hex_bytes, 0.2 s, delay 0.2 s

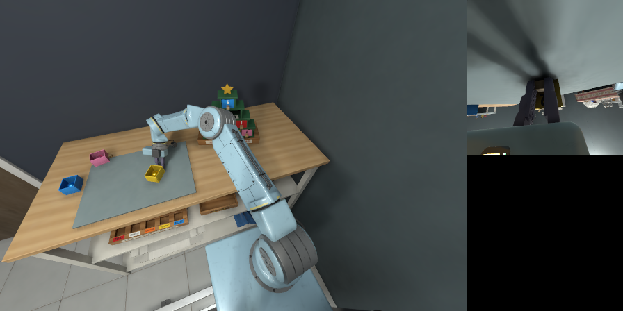R -341 601 467, -8 87 -48, 99 1 -16, 14. Base. Camera 626, 0 75 66, 100 0 0

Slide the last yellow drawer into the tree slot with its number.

7BF7FE787800800800FFF800800800
